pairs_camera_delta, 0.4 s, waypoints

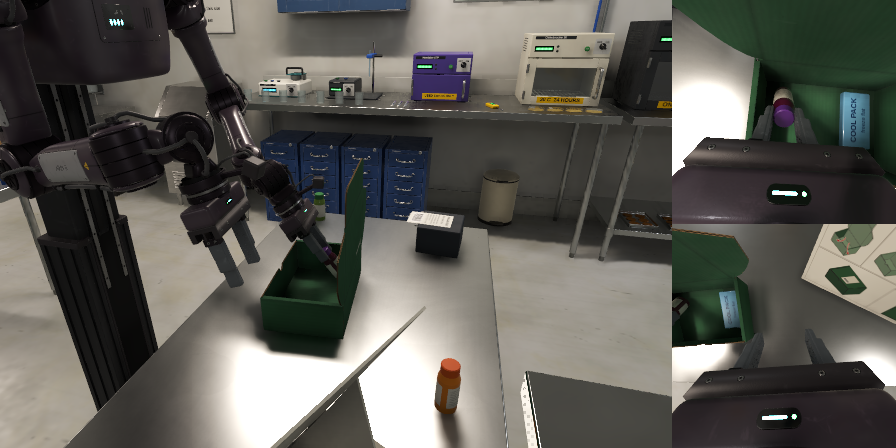R -143 66 649, 32 88 35, -19 42 -89, 60. L -27 65 970, 56 79 26, -18 42 -89, 29. Base. Camera 544, -1 -91 -42

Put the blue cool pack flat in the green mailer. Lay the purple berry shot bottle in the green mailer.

R: position x=+2 y=+1 z=+0 rotation rx=-0.3 ry=-0.1 rz=-0.1 | L: position x=-10 y=+40 z=+22 rotation rx=+2.1 ry=-5.3 rz=+11.3 grip=+9 | base forward=+0 left=+0 turn_left=+0.0
